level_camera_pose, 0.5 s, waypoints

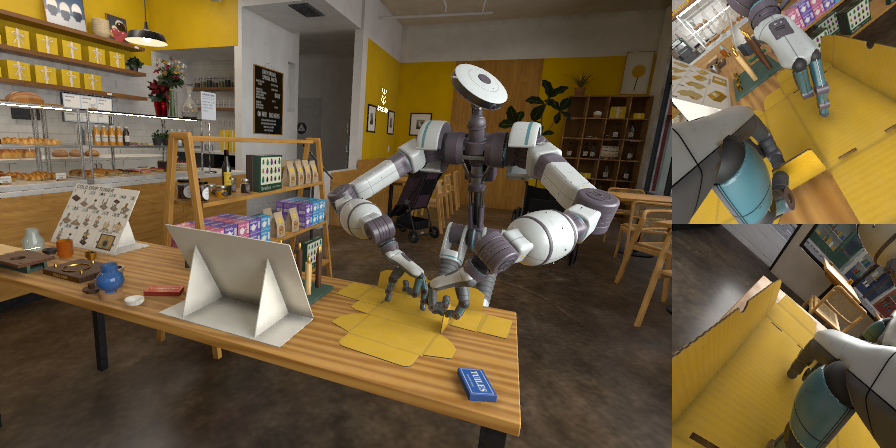R 254 509 1227, -7 99 -13, 87 0 -50, 69, tips 21 -4 153, 20 117 154, 9 55 84. L 331 485 1053, 0 100 0, 87 0 -50, 0, tips 25 -48 130, 28 -68 132, 9 -56 81. Base. Camera 530, 1 21 98, 100 -4 0
R563627557493599487587500450069t500500500i500500500m500500500 L583621513500600500587500450000t500500500i500500500m500500500 B500500500

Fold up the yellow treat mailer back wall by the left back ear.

R563632557493599488587500450054t501504501i501499500m500500505 L585619517498600496587500450000t502487495i502513495m500500499
